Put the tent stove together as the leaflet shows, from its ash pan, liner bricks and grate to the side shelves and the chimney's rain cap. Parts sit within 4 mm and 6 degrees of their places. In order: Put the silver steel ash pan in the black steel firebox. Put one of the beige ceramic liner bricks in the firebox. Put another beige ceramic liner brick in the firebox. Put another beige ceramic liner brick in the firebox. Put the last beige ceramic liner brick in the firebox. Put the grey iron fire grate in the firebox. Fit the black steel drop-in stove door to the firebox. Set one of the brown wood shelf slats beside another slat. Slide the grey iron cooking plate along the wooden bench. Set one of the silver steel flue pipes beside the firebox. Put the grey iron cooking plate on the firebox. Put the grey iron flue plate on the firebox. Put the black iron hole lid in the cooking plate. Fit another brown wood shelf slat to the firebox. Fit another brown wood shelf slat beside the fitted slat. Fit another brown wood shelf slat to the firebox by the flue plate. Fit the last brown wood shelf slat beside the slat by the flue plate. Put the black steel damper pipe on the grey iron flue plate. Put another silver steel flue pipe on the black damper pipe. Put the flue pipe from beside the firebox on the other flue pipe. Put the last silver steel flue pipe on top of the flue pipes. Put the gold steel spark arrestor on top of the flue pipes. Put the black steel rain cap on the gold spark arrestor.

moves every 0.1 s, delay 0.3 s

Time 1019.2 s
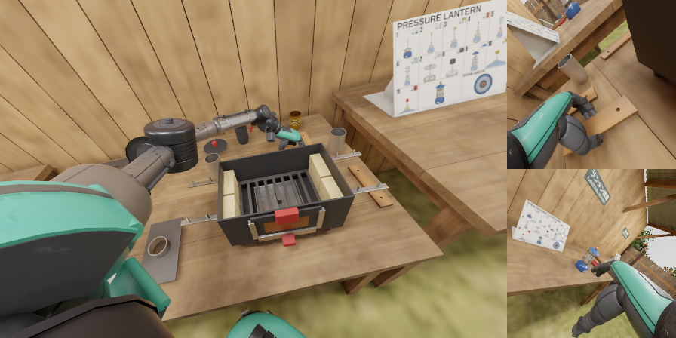C546 R639527248525588540547453575096t516487623i524606624m506606626r490540566l479539559e581514137 L506628391501600498402501482034t515479624i524430625m506430625r490458556l478458551e441552324 E533534

E334494
E343495
E362496
E388497
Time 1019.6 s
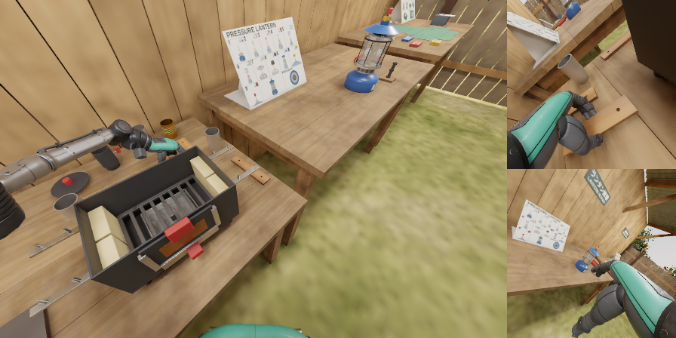C548 R600527329496588547494453588096t516487623i524606624m506606626r490540566l479539559e619514204 L409628366502600499431501428034t515479624i524430625m506430625r490458556l478458551e395552273 E496533

E420498
hold
hold
hold
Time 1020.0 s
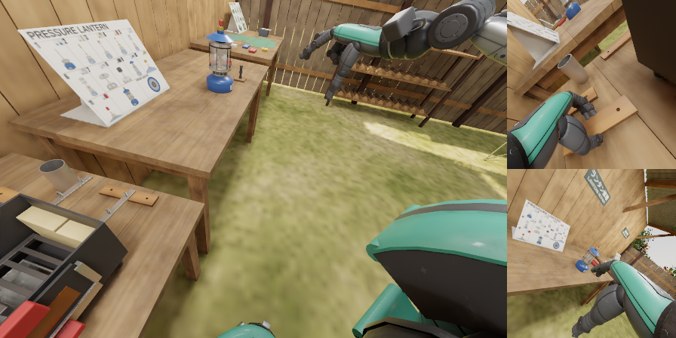C543 R532529369472588538448453572096t516487623i524606624m506606626r490540566l479539559e614516272 L350630299502600500479501402034t515479624i524430625m506430625r490458556l478458551e388554213 E463532

hold
hold
hold
hold
